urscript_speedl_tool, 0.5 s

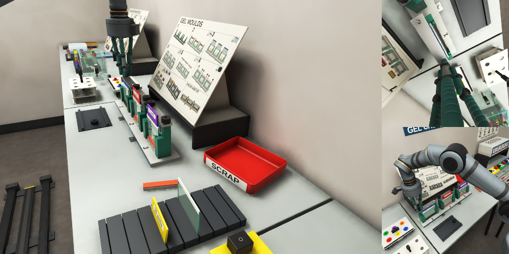R -258 262 957, 0 100 0, -75 0 -66, 23. Base. Camera 399, 1 47 88, 100 -2 0

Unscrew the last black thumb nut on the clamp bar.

speedl(in_tool([0.000, 0.000, 0.000, 0.00, 0.00, -2.22]), a=5)
rq_move(227)
set_base([0.000, 0.000, 0.000])
